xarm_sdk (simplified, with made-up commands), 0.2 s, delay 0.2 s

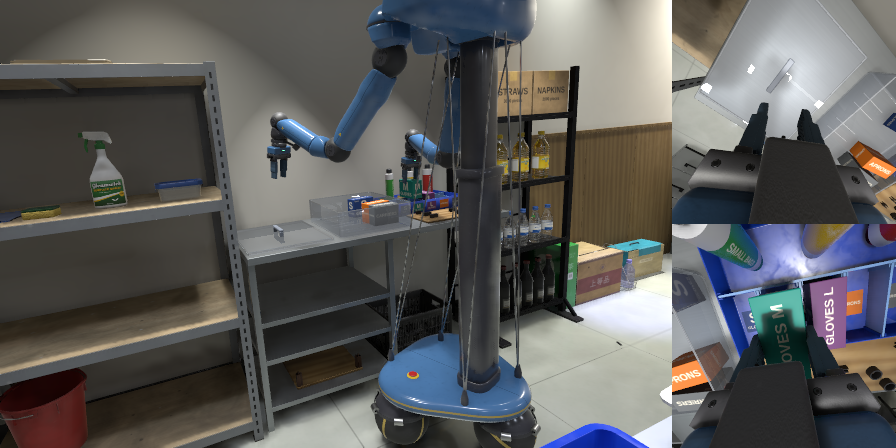R 470 -397 966, 16 -6 -99, -34 -94 0, 56. L 642 298 1076, 17 2 -99, 14 -99 0, 42. Base. Camera -793 1299 1234, 72 -66 -22, -68 -73 -7
right.set_servo_cartesian([470.4, -396.6, 965.8, 179.9, -9.7, -19.8])
right.set_gripper_position(509)
left.set_servo_cartesian([642.2, 298.2, 1075.7, 179.9, -9.7, 8.3])
left.set_gripper_position(378)
base.move(0.0, 0.0, 0.0)

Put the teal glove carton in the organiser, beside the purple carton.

right.set_servo_cartesian([470.9, -396.1, 959.4, 179.8, -9.9, -19.6])
right.set_gripper_position(475)
left.set_servo_cartesian([641.6, 298.9, 1076.0, 179.9, -9.8, 8.3])
base.move(0.0, -0.1, 0.0)
